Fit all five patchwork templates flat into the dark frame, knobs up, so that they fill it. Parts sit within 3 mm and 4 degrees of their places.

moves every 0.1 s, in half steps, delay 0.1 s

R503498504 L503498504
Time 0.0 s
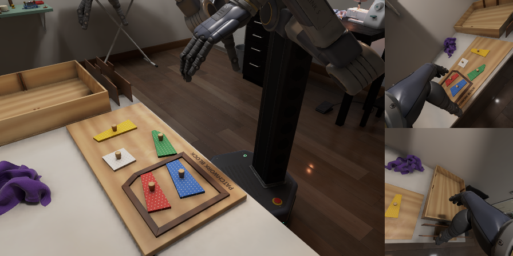C534 R436556474500600500404500473096t515488623i521606624m504606625r487607622l472604602e510559505 L511563401500600500596500527096t515512623i521394624m504394625r487393622l472396602e592565404

hold
Li501500500r500511501l500502501
L500498502i502500500m501500500r500542494l502524507
Li502500500m502500500r502564467l506554496
Lr503551448l507561468
Ll504538454
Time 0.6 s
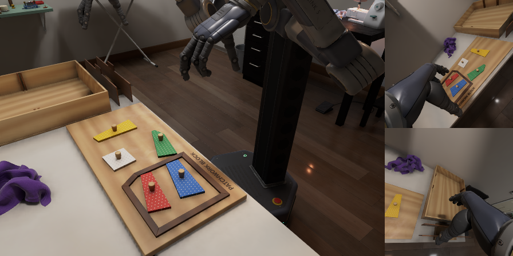C534 R436556475500600500404500473096t515488623i521606624m504606625r487607622l472604602e510559505 L511563401500600500596500527096t515512623i523394624m505394625r488450603l476437606e592565404

Ll502511463
Ll500500483
Lt500499500i501502501m500501500r500500495l501500494
L498498500t500491501i501512501m500509500l500500498
L493498493t500489501i500514501m500512500
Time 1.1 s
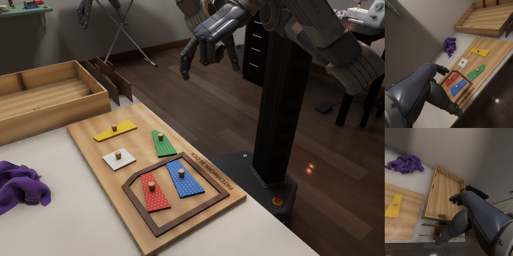C534 R436556475500600500404500473096t515488623i521606624m504606625r487607622l472604602e510559505 L511563400500600500596500527096t515511623i524396625m506394625r490460568l479461560e592565404

L477498479500498500500t500485501i500512500m500512500
R500500502 L458498464500496500500t500488500i500510499m500512500
L444502452498496500500t500487500i500511500m500512500
L439508447498496500500t500486500i500512500m500512500e457486486
L439528447500496500500t500487500i500513500m500512500e462500492
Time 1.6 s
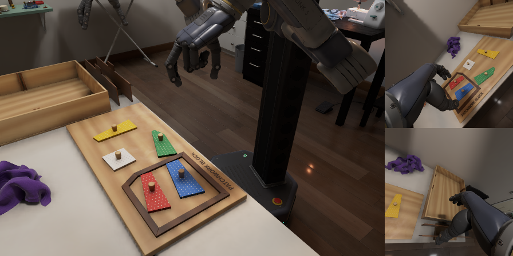C534 R436556474500600500404500473096t515488623i521606624m504606625r487607622l472604602e510559505 L501564391500600500596499530060t515491624i524417625m506415625r490460566l479461560e585563402

L439554447500494502500t500490500i500505500m500512500e465518497
L439586445498494502500t500498500i500505500m500505500
L439610445t500498500m500504500
L441624448498496500500i500502500
L446628454498496500500t500491498i499505499m500506498r500499498l500500498e468552515
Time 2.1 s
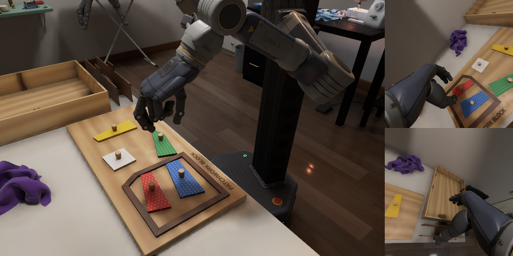C534 R436556474500600500404500473096t515488623i521606624m504606625r487607622l472604602e510559505 L485581377500600501594499533039t515481624i524427625m506426625r490460566l479461560e575568401

L463618469498496502500t500498500i500502500m500502500r500500499l501500500e480546515
L483604484t500492499i500505499m500504499r500500498l500500499
L495574497t500503501i500498501m501498501r500500501l500500501
L500540502
L503516504
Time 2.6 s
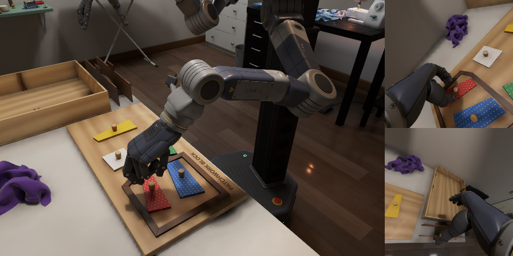C534 R436556474500600500404500473096t515488623i521606624m504606625r487607622l472604602e510560505 L477611369500600500593500535030t515475624i523430625m506430625r490460565l478461559e570581405

L502504502m500499500
hold
hold
L501498504
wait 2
L503496506
hold
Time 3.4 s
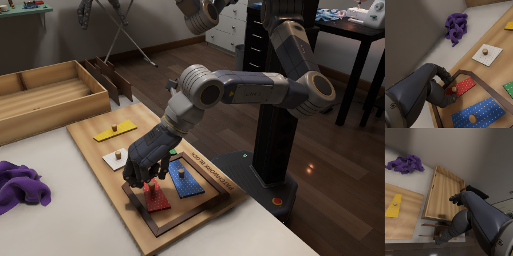C534 R436556474500600500404500473096t515488623i521606624m504606625r487607622l472604602e510559505 L477613369500600500593500536035t515478625i523428626m507428625r490460566l478461559e571582406

hold
hold
L500504502t500494500i500507499m500505500
L502512502
L503518504m500505500
L502520502t500495500i500504500m500505500
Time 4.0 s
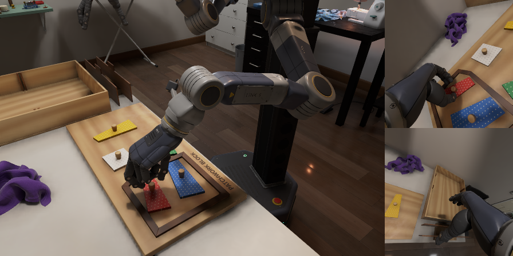C534 R436556474500600500404500473096t515488623i521606624m504606625r487607622l472604602e510559505 L477614369500600500593500536029t515476625i523432625m507431625r490460566l478461559e571583407

L502516502t500496500i500504500m500505500
L502512502t500496500m500505500
Lt500495500i500504500m500505500
L500500502t500495500i500504500m500505500
Lt500495500i500504500m500505500
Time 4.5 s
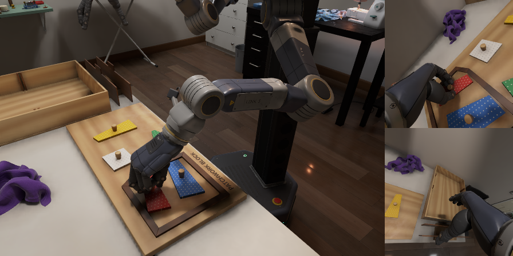C534 R436556474500600500404500473096t515488623i521606624m504606625r487607622l472604602e510559505 L477619369500600500593500536014t515468625i523439625m507439625r490460566l478461559e571585408

Lt499500500i500504500m500503500
Lt500498499i501500500m500501499
Li500499500r500500499l500500499
hold
hold
hold
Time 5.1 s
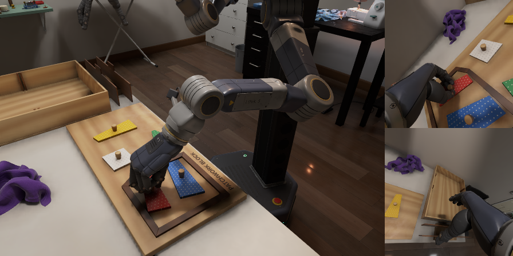C534 R436556474500600500404500473096t515488623i521606624m504606625r487607622l472604602e510559505 L477619369500600500593500536010t515466624i524441625m507442625r490460566l478461559e571585408

L503496504
L503490504
L502482502
L500464502e496478488
L499450508e496472484
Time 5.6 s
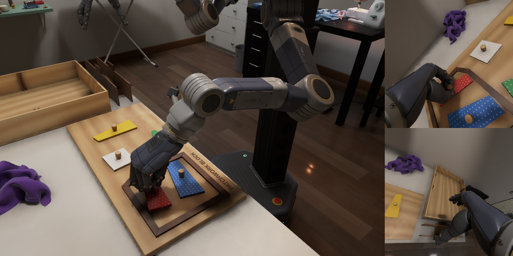C534 R436556474500600500404500473096t515488623i521606624m504606625r487607622l472604602e510559505 L477617369500600500593500536010t515466624i524441626m507441625r490460565l478461559e571585408

L496454527500504500500
L489468550500508500500
L482482580500512500500
L476494605500516500500e491510505
L474498617500518500500e486508504
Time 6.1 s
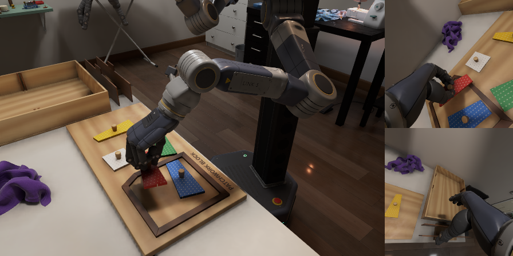C534 R436556474500600501404500473096t515488623i521606624m504606625r487607622l472604602e510559505 L474608379500600500595500531010t515466624i524441626m507441625r490460565l478461559e570582406

L474498617500518500500
L474498617500518500500
L475500611500516500500
L481504590500512500500e474504504
L488510565500510500500
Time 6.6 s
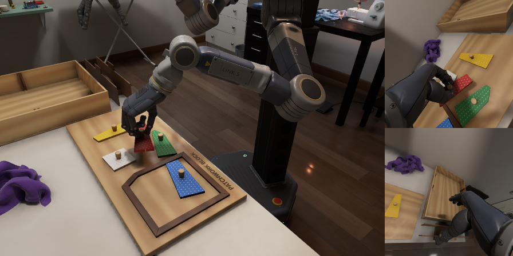C534 R436556475500600501404500473096t515488623i521606624m504606625r487607622l472604602e510559505 L467608410500600500599500515010t515466624i524441626m507441625r490460565l478461559e565585408

L493518535
L498526512502502500500
L500520502
L502510500
hold
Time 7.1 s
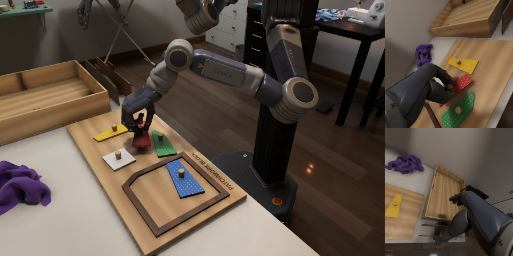C534 R436556474500600500404500473096t515488623i521606624m504606625r487607622l472604602e510559505 L464613419500600500599500510010t515466624i524441626m507441625r490460565l478461559e563588409

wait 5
L502498502
hold
hold
hold
L502504502500504502500
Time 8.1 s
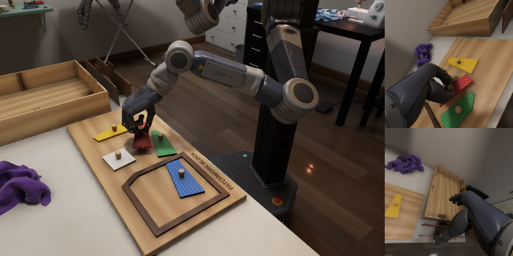C534 R436556474500600500404500473096t515488623i521606624m504606625r487607622l472604602e510559505 L465613418500600500599500510010t515466624i524441626m507441625r490460565l478461559e564588409

L502512502501506504500
L502518502
L502518502500502500500
L502514502500502500500
L502510502
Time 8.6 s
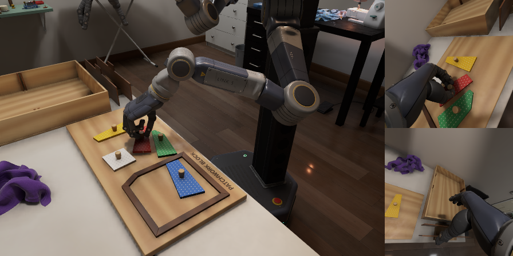C534 R436556474500600500404500473096t515488623i521606624m504606625r487607622l472604602e510559505 L465618418499600501600501507010t515466624i524441626m507441625r490460565l478461559e565590411

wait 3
Lt500499500m500501500
Lt500499500m500501500
Lt500502500i500498500m500498500
Lt500503500i500497500m500497500
Lt500504500i500495500m500495500
L501496504t500508500i500492500m500492500
L503490504t500510500i500490500m500490500r500500501l500500501
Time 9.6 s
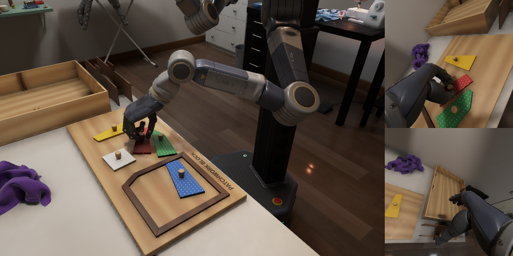C534 R436556474500600500404500473096t515488623i521606624m504606625r487607622l472604602e510559505 L465619418499600501600501507016t515469625i524438625m507438625r490460565l478461559e566591412

L502482502i500493500
L500468502
L493458507500504500500l501500500e483472482
L469464521500512500500
L440478533500520498500
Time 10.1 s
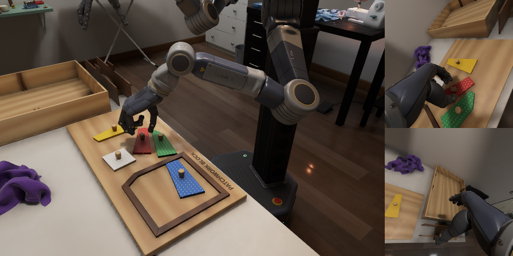C534 R436556474500600500404500473096t515488623i521606624m504606625r487607622l472604602e510559505 L464613419498600501600502506035t515478624i524428626m507429625r490460566l478461560e564588409

L416492545498526498500
L409502550498530498500
L431510539498522500500
L461514522498512502500
L485508510500506502500
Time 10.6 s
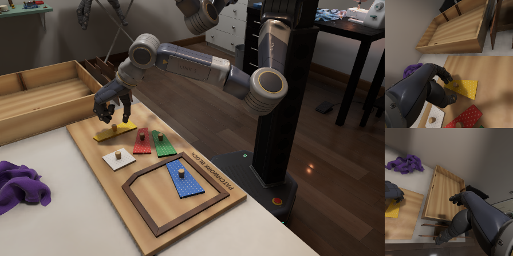C534 R435556475500600500404500473096t515488623i521606624m504606625r487607622l472604602e510559505 L444611429501600500599499484035t515478624i524428626m507428625r490460566l479461559e543581410

hold
hold
hold
L502506502t500495500i500505500m500504500
L502514502t500494500m500505500e502502500
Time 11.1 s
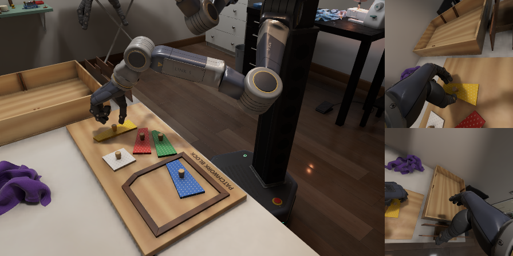C534 R436556474500600500404500473096t515488623i521606624m504606625r487607622l472604602e510559505 L442612430500600500598500481035t515478624i524428626m507428625r490460566l479461559e541581411

L502520502i500506500m500505500
L502522502t500495500i500506500m500505500
L502520502t500496500i500506500m500505500
L500512502t500496500i500506500m500505500
L501506504t500496500i500506500m500505500
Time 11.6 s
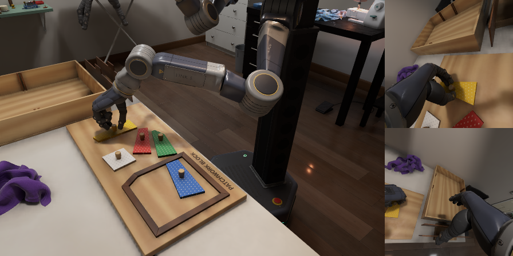C534 R436556474500600501404500473096t515488623i521606624m504606625r487607622l472604602e510559505 L442618430500600500598500481019t515471625i524437626m507436625r490460566l479461559e543583411

Lt500495500i500506500m500505500
Lt500495500i500506500m500505500
Lt499500500i500501500m500506500
Li500500499m500506499
Lt500497499i499504499m500501499r500500499
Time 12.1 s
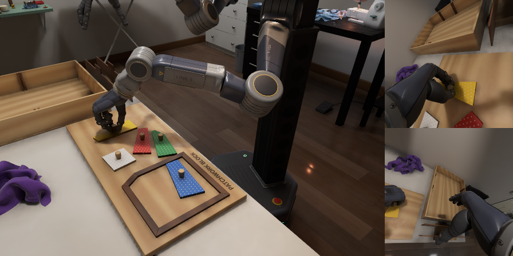C534 R436556474500600500404500473096t515488623i521606624m504606625r487607622l472604602e510559505 L442619430500600500598500481009t515467625i524443626m507442626r490460566l479461559e543584411

Ll500500499
L502498502m499499499
Lr500500499
hold
L500492502
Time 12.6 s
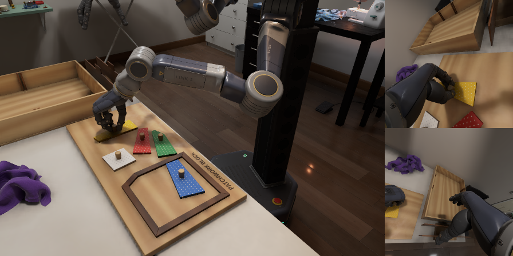C534 R436556474500600500404500473096t515488623i521606624m504606625r487607622l472604602e510559505 L442619430500600500598500481009t515468625i524444626m506443625r490460565l479461558e543584411

L500482502
L502464502
R503498504 L504450497500496500500
L513454480500486500500
L526466458500476500500e524486484
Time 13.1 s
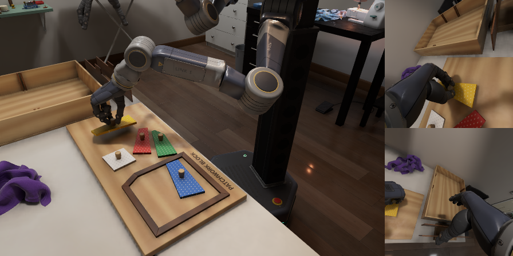C534 R436556475500600500404500473096t515488623i521606624m504606625r487607622l472604602e510559505 L443611429500600500599500483008t515467625i524445626m506443625r490460565l479461558e542581410

L539482427500460500500e542492481
L550494405500448500500e552502486
L555498396500442500500e553508490
L557498394498440500500e545506493
L555498396498440498500e540502494
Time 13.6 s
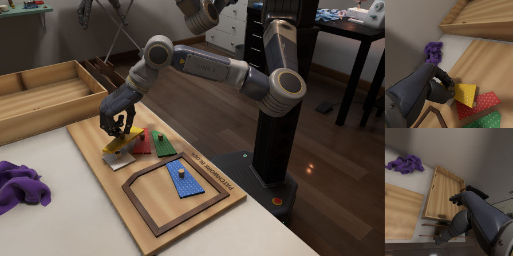C534 R436556474500600500404500473096t515488623i521606624m504606625r487607622l472604602e510559505 L453608408500600501598500521008t515467625i523446626m506442625r490460565l479461558e554580406

L555498396500442498500e532498495
L557498394500442500500e526498496
L557498394498440500500e520496497
L555496396498442500500e512492496
L554498401500444500500e505488495
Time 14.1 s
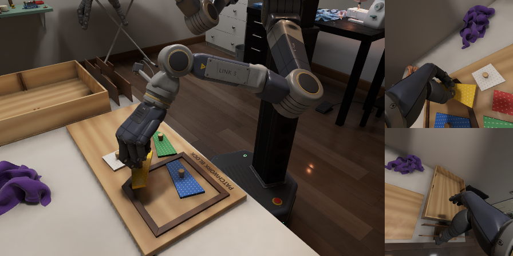C534 R436556474500600500404500473096t515488623i521606624m504606625r487607622l472604602e510559505 L470608376500600500567500574008t515467625i523446626m506442625r490460565l479461558e563581405

L544504420500454498500
L532510443498468498500
L516518471498482500500
L505522493
L502518502
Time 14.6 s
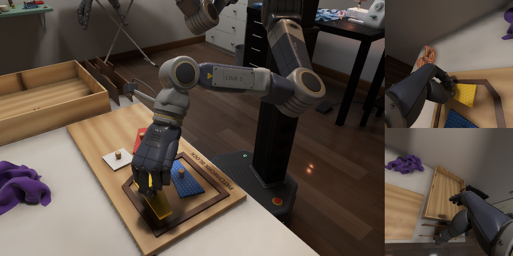C534 R436556474500600500404500473096t515488623i521606624m504606625r487607622l472604602e510559505 L479611360500600500540500591008t515467625i523446626m506442625r490460565l479461558e564580405

L501510504
hold
L501500504i501500500
hold
hold
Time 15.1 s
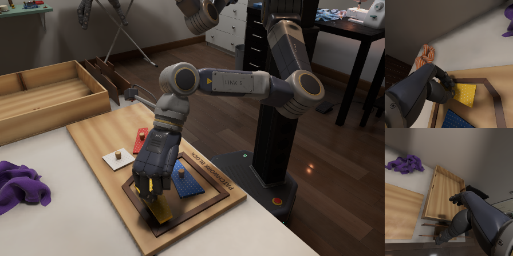C534 R436556474500600500404500473096t515488623i521606624m504606625r487607622l472604602e510559505 L479614360500600500541500591008t515467625i524446626m506442625r490460565l479461558e564581406

L500498502501498504500
L499500504502496510500
L499500504502496510500
L500500502501496506500
L500502502
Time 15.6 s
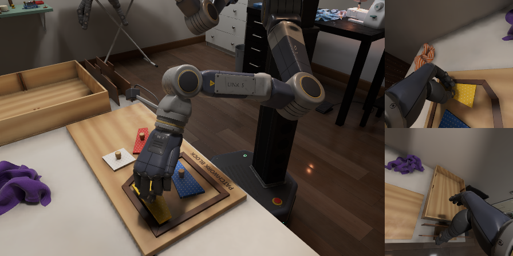C534 R436556474500600500404500473096t515488623i521606624m504606625r487607622l472604602e510559505 L478614360495600501539501592008t515467625i524446626m506442625r490460565l479461558e565583407

L501506504
L501508504
L500506502
L502504500
L502504498
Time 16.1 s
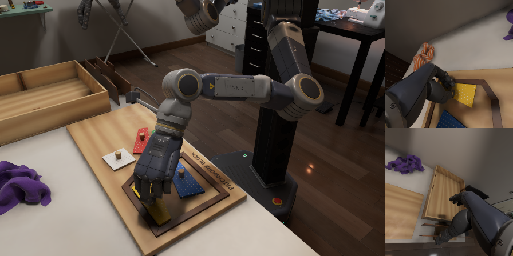C534 R436556474500600500404500473096t515488623i521606624m504606625r487607622l472604602e510559505 L478616360494600501538502593008t515467625i524446626m506442625r490460565l479461558e565584407

L502504498
L500502500
hold
Li499500499
hold
hold
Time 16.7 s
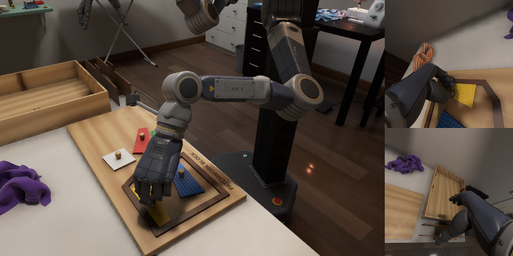C534 R436556475500600500404500473096t515488623i521606624m504606625r487607622l472604602e510559505 L478617359494600501538502593007t515467625i524446625m506442625r490460565l479461558e565585407

hold
Lt500499500m500501500
Lt500501500m500499500
L500498502t500502500i500498500m500497500
Lt500503500i500496500m500496500
L500496502t500504500i500495500m500495500
L502490502t500511500i500485501m500489500r500500501l500500501
L503484504t500508500i500486501m500490500e501488492
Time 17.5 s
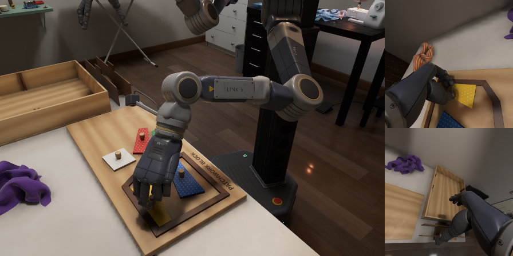C534 R436556474500600500404500473096t515488623i521606624m504606625r487607622l472604602e510559505 L478617359494600501538501593017t515471625i523442625m506437625r490460565l479461558e564585407

L503472504
L507464509i500496500
L525468533500498498500
L546482560499494496500
L561494580499492492500e538520512
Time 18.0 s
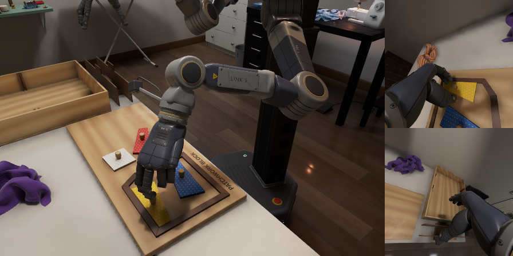C534 R436556474500600501404500473096t515488623i521606624m504606625r487607622l472604602e510559505 L481610364495600500537501593035t515478625i523429626m506428625r490460566l479461559e566582406

L566500585499492492500e543522516
L553510567501494494500
L530516540501496496500
L513512518
hold
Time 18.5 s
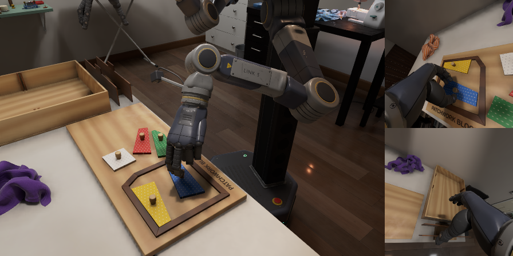C534 R436556475500600500404500473096t515488623i521606624m504606625r487607622l472604602e510559505 L493612379499600500531501595035t515478625i523429626m506428625r490460566l479461559e576589410

hold
hold
L502504502t500493500i500505500m500504500
L502514502i500506500m500505500
L502520502t500493500i500506500m500505500
L500522502t500494500i500506500m500505500
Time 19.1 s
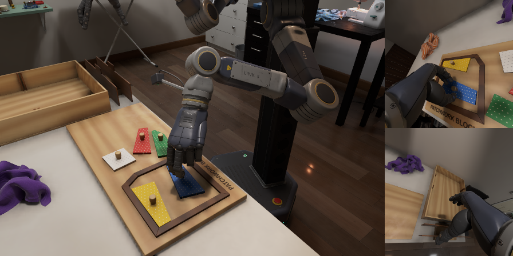C534 R436556475500600500404500473096t515488623i521606624m504606625r487607622l472604602e510559505 L494614380500600500531500595027t515474625i524432626m506431625r490460566l479461559e576590411

L500518502t500495500i500506500m500505500
L502512502t500494500i500506500m500505500
L503506504t500494500i500506500m500505500
Lt500494500i500506500m500505500
Lt500499499i500501499m500505500
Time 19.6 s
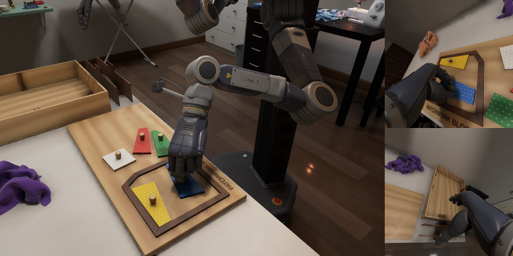C534 R436556475500600500404500473096t515488623i521606624m504606625r487607622l472604602e510559505 L494619380500600500531500595011t515466625i524441626m506439625r490460566l479461559e577592413

L500498502m500505500
Lt500495499i499505499m500501500
Lm500499499
Lr500500499l500500499
hold
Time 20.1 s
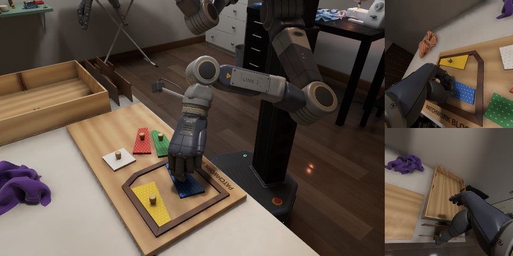C534 R436556474500600500404500473096t515488623i521606624m504606625r487607622l472604602e510559505 L494619380500600500531500595008t515466625i524442626m506443626r490460566l479461559e577592413

hold
hold
L502492502
L502484502
L500466502e494480485
L500450502500504500500e495472481
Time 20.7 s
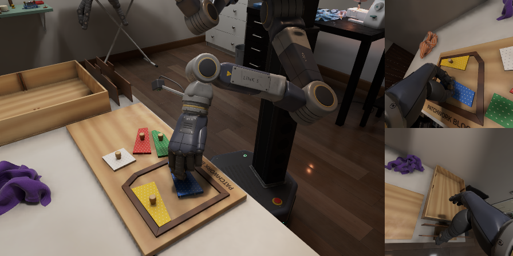C534 R436556474500600501404500473096t515488623i521606624m504606625r487607622l472604602e510559505 L494617380500600500531500595008t514465625i524442627m506441625r490460565l479461558e577592413

L503452495500518500500
L506466489500532500500
L511482480500552500500
L514492474500570500500
L514498470500580500500e545486503
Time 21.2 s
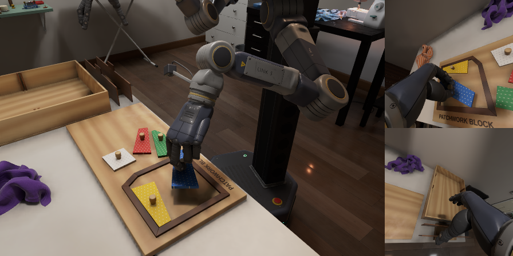C534 R436556475500600500404500473096t515488623i521606624m504606625r487607622l472604602e510559505 L495608376500600500559499581008t514465625i524442627m506441625r490460565l479461558e581586410

L513498468500582500500e530480497
L513498468498582502500e511480492
L514498470500582502500
L514498470500580500500
L512498474498578502500
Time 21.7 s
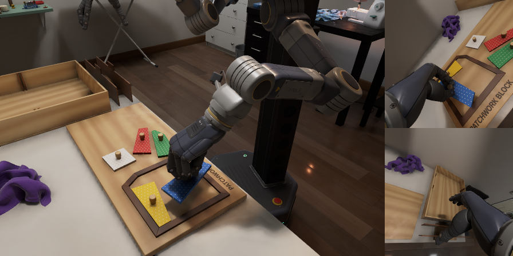C534 R436556475500600500404500473096t515488623i521606624m504606625r487607622l472604602e510559505 L498608367501600501598499518008t514465625i524442627m506441625r490460565l479461558e587581409

L509504480498562502500
L506510487498544500500
L505518493500524500500
L504522499
L503520504
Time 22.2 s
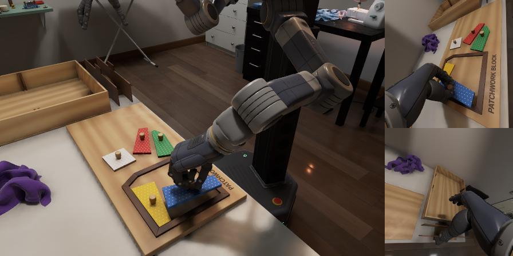C534 R436556475500600500404500473096t515488623i521606624m504606625r487607622l472604602e510559505 L500611362500600501597500476008t514465625i524442627m506441625r490460565l479461558e578577405

L501510504
L500504502
hold
hold
hold
L502500502500494502500e506500501
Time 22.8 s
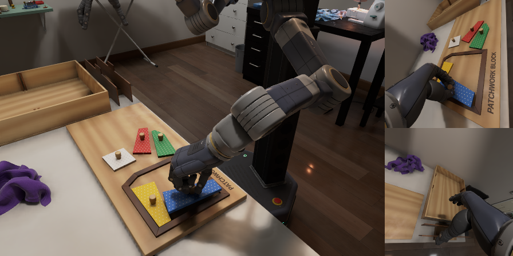C534 R436556475500600500404500473096t515488623i521606624m504606625r487607622l472604602e510559505 L500614362500600500597500476008t514465625i524442627m506441625r490460565l479461558e578578405

L502504502502486502500e511504504
L502504502502486502500
L502502502502490502500
L502506502
L502510502
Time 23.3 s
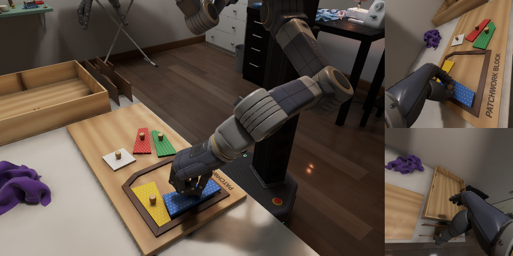C534 R436556475500600500404500473096t515488623i521606624m504606625r487607622l472604602e510559505 L500615362499600502599502485008t514465625i524442627m506441625r490460565l479461558e580580406

L500510502
L500508502
L503508504
L505508503
hold
